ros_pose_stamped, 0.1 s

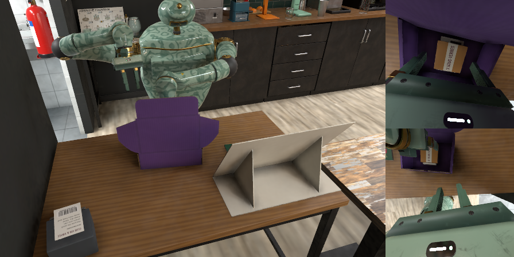R 446 -215 261, 33 9 -94, 27 -96 1, 33. L 596 -82 109, 21 -1 -98, -3 -100 0, 106. Base. Camera 1506 -111 739, -83 11 -55, 14 99 -1
right_pose: {position: {x: 0.4457, y: -0.2153, z: 0.2611}, orientation: {x: -0.975, y: -0.137, z: -0.174, w: 0.021}}
right_gripper: {position: 0.0327}
left_pose: {position: {x: 0.5955, y: -0.0817, z: 0.1089}, orientation: {x: 0.994, y: -0.016, z: 0.104, w: 0.003}}
left_gripper: {position: 0.1061}
base: {forward: 0.0000, left: 0.0000, turn_left: 0.000}

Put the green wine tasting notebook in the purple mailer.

right_pose: {position: {x: 0.4461, y: -0.2151, z: 0.2608}, orientation: {x: -0.975, y: -0.137, z: -0.174, w: 0.020}}
left_pose: {position: {x: 0.6017, y: -0.0498, z: 0.1373}, orientation: {x: 0.995, y: -0.012, z: 0.104, w: 0.003}}
base: {forward: -0.0002, left: -0.0002, turn_left: 0.000}
